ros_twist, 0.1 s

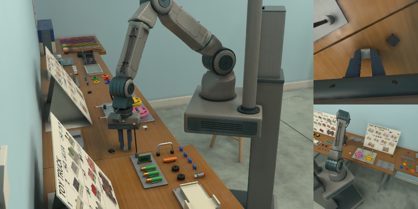R 348 412 18, -1 0 -100, 99 15 -1, 17. Base. Camera -94 1601 674, 24 -90 -37, -97 -25 -3

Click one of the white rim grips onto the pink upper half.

twist: {linear: {x: 0.000, y: 0.003, z: 0.050}, angular: {x: 0.00, y: 0.00, z: 0.00}}
gripper: {position: 0.007}
cmd_vel: {linear: {x: 0.000, y: 0.000}, angular: {z: 0.00}}
